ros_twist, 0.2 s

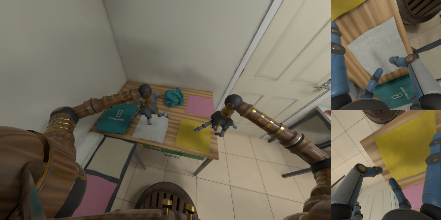R 579 -260 937, 0 0 -100, 97 26 0, 34, tips 0 -27 178, 145 0 159, 0 26 179, -145 0 159. L 580 220 935, 0 0 -100, -96 -26 0, 34, tips 0 27 179, 145 0 158, 0 -26 179, -146 0 157. Base. Head 11 49. Camera 113 14 1627, 64 12 -76, 18 -98 0

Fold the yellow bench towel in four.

right_twist: {linear: {x: 0.000, y: -0.001, z: -0.079}, angular: {x: 0.00, y: 0.00, z: 0.00}}
right_gripper: {position: 0.034}
right_thumb: {thumb_x: 0.000, thumb_y: 0.000, thumb_z: 0.000}
right_index: {index_x: 0.000, index_y: 0.000, index_z: 0.000}
right_middle: {middle_x: 0.000, middle_y: 0.000, middle_z: 0.000}
right_ring: {ring_x: 0.000, ring_y: 0.000, ring_z: 0.000}
left_twist: {linear: {x: 0.000, y: -0.001, z: -0.080}, angular: {x: 0.00, y: 0.00, z: 0.00}}
left_gripper: {position: 0.034}
left_thumb: {thumb_x: 0.000, thumb_y: 0.000, thumb_z: 0.000}
left_index: {index_x: 0.000, index_y: 0.000, index_z: 0.000}
left_middle: {middle_x: 0.000, middle_y: 0.000, middle_z: 0.000}
left_ring: {ring_x: 0.000, ring_y: 0.000, ring_z: 0.000}
cmd_vel: {linear: {x: 0.000, y: 0.000}, angular: {z: 0.00}}
head: {pan: 0.00, tilt: 0.00}
